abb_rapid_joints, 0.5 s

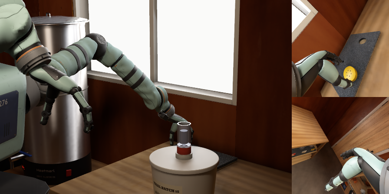R joints 113 72 -61 127 -129 116 -137, 415 -138 386, 0 0 -100, 100 0 0, 81, tips 13 -10 103, 18 89 104, 3 90 105. L joints 48 110 -91 85 77 -16 69, 348 710 63, 0 0 -100, -70 -72 0, 61, tips 13 -3 105, 18 -76 105, 4 -76 105. Torso joints 221. Base. Camera 889 -842 638, -39 89 -24, 92 40 -2
T_ROB_R: MoveAbsJ [113.1,72.5,-60.8,127.3,-129.2,115.5,-137.4], vmax, fine, tool0;
T_ROB_R: g_MoveTo 80.6;
T_ROB_R: Set_thumb [12.6,-10.3,103.3];
T_ROB_R: Set_index [17.8,89.0,104.3];
T_ROB_R: Set_middle [3.4,89.6,105.3];
T_ROB_L: MoveAbsJ [47.8,110.0,-91.0,85.4,76.7,-16.2,68.8], vmax, fine, tool0;
T_ROB_L: g_MoveTo 60.6;
T_ROB_L: Set_thumb [12.8,-2.6,104.8];
T_ROB_L: Set_index [17.5,-75.8,105.4];
T_ROB_L: Set_middle [3.6,-75.8,105.3];
Set_torso [220.9];
Set_base [0.0,0.0,0.0];

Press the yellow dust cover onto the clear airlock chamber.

T_ROB_R: MoveAbsJ [113.1,72.6,-60.7,127.3,-129.1,115.5,-137.4], vmax, fine, tool0;
T_ROB_L: MoveAbsJ [44.3,105.4,-90.8,82.5,64.0,-13.4,80.8], vmax, fine, tool0;
T_ROB_L: g_MoveTo 52.5;
T_ROB_L: Set_thumb [12.9,-9.0,104.8];
T_ROB_L: Set_index [17.5,-71.0,105.4];
T_ROB_L: Set_middle [3.6,-72.5,105.3];
